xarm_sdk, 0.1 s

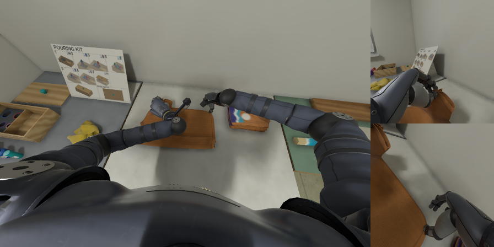R 575 -61 53, 0 0 -100, 91 42 0, 43, tips 15 18 124, 23 76 125, 6 76 125, -10 40 66, -21 39 59. L 524 195 122, 71 19 -67, -20 -86 -46, 0, tips 17 -44 122, 24 -57 125, 6 -55 124, -10 -43 56, -22 -42 51. Base. Head 8 60. Camera 116 10 638, 49 7 -87, 14 -99 0
right.set_servo_cartesian([575.0, -61.2, 53.3, 179.8, -0.1, 114.9])
right.set_gripper_position(382)
right.move_thumb(15.0, 17.7, 124.2)
right.move_index(23.3, 75.7, 125.5)
right.move_middle(6.3, 75.9, 125.3)
right.move_ring(-9.7, 39.7, 66.1)
right.move_little(-21.3, 38.7, 59.1)
left.set_servo_cartesian([523.5, 194.7, 121.8, -145.6, -35.1, -34.8])
left.set_gripper_position(0)
left.move_thumb(16.6, -44.0, 122.2)
left.move_index(24.2, -57.1, 125.2)
left.move_middle(6.0, -54.8, 124.1)
left.move_ring(-10.1, -43.2, 55.9)
left.move_little(-21.9, -41.6, 51.0)
base.move(0.0, 0.0, 0.0)
head.move(8.1, 60.1)

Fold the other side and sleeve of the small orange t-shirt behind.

right.set_servo_cartesian([575.1, -61.4, 52.9, 179.8, -0.1, 114.9])
right.move_thumb(14.6, 17.7, 124.2)
right.move_index(23.3, 75.9, 125.5)
right.move_middle(6.3, 76.0, 125.3)
right.move_ring(-9.7, 39.7, 66.3)
right.move_little(-21.0, 38.6, 58.3)
left.set_servo_cartesian([521.6, 193.9, 121.7, -145.3, -35.5, -34.9])
left.move_thumb(17.6, -58.3, 116.1)
left.move_index(22.3, -47.8, 122.0)
left.move_middle(5.8, -48.6, 120.9)
left.move_ring(-10.2, -43.4, 55.8)
left.move_little(-21.5, -41.6, 51.0)
head.move(8.2, 60.0)
